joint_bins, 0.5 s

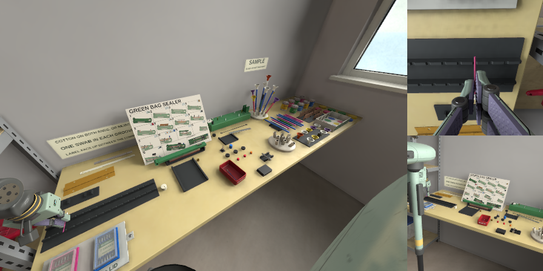R joints -91 87 80 112 94 88 161, 655 269 48, 24 0 -97, 2 100 0, 1. Torso joints 574. Base. Camera 231 -44 558, 69 -41 -59, -51 -86 0

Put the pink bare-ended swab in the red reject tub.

139 155 96 136 93 149 101 0 128 128 128 128
